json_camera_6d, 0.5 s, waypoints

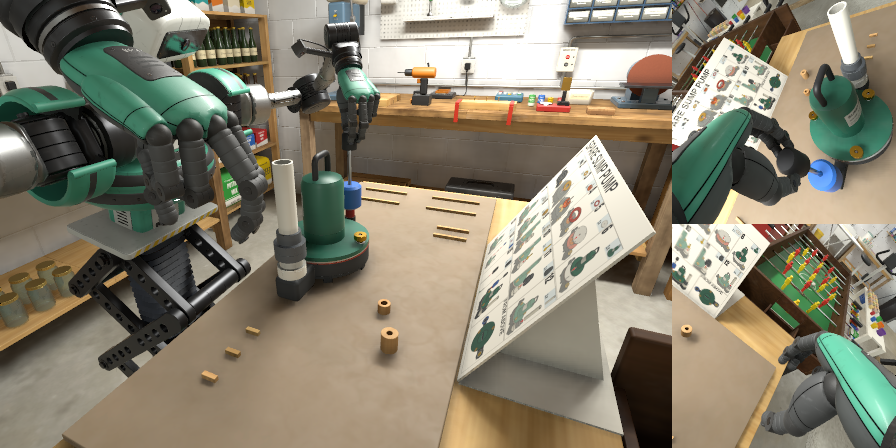R -110 -7 320, 3 90 43, 94 12 -32, 62, tips 15 8 125, 23 85 126, 7 86 126, -10 40 66, -21 39 60. L 32 -191 822, 0 90 43, -34 -40 85, 26, tips 15 -25 124, 24 -67 125, 6 -65 125, -10 -43 56, -22 -42 51. Base. Camera 1254, -3 -90 -43
{"right": {"position": [-0.110, -0.007, 0.320], "rotation": [0.338, -0.418, 0.843, 0.941, 0.122, -0.317], "gripper": 0.062, "thumb": [0.015, 0.008, 0.125], "index": [0.023, 0.085, 0.126], "middle": [0.007, 0.086, 0.126], "ring": [-0.010, 0.040, 0.066], "little": [-0.021, 0.039, 0.060]}, "left": {"position": [0.032, -0.191, 0.822], "rotation": [-0.940, 0.145, -0.310, -0.342, -0.402, 0.849], "gripper": 0.026, "thumb": [0.015, -0.025, 0.124], "index": [0.024, -0.067, 0.125], "middle": [0.006, -0.065, 0.125], "ring": [-0.010, -0.043, 0.056], "little": [-0.022, -0.042, 0.051]}, "base": [0.000, 0.000, 0.000]}

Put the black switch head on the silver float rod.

{"right": {"position": [-0.110, -0.006, 0.320], "rotation": [0.338, -0.418, 0.843, 0.941, 0.122, -0.316], "gripper": 0.063, "thumb": [0.015, 0.008, 0.125], "index": [0.024, 0.084, 0.126], "middle": [0.007, 0.085, 0.125], "ring": [-0.010, 0.040, 0.066], "little": [-0.021, 0.039, 0.060]}, "left": {"position": [0.032, -0.188, 0.824], "rotation": [-0.940, 0.145, -0.309, -0.341, -0.403, 0.849], "gripper": 0.012, "thumb": [0.017, -0.045, 0.118], "index": [0.022, -0.056, 0.122], "middle": [0.006, -0.056, 0.122], "ring": [-0.010, -0.042, 0.056], "little": [-0.021, -0.040, 0.052]}, "base": [0.000, 0.000, 0.000]}
